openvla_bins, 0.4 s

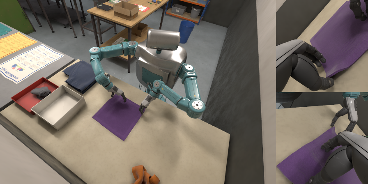R -154 47 1025, -6 62 78, 94 29 -16, 93, tips 15 -8 124, 21 99 126, 4 101 126. L 44 130 986, -14 68 72, 61 -51 61, 43, tips 15 -18 124, 21 -75 126, 4 -76 125. Base. Camera 1684, 7 -61 -79

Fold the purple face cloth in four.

127 127 126 127 132 134 229 128 134 128 128 125 128 128 123 127 128 127 126 128 128 128 123 128 130 128 128 126 128 128 126 128 128 128 128
